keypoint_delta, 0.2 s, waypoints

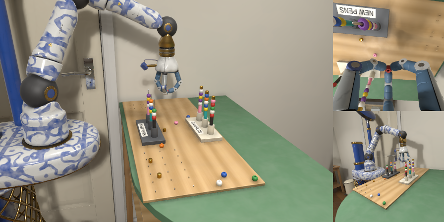R 4 323 996, 1 100 0, 21 0 98, 11, tips 0 -14 132, 12 6 132, -11 6 132. Base. Camera 446, 0 37 93, 100 -1 0

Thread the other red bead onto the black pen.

R489480451499500508496500487t500501499i497499498m503499498 B500500500
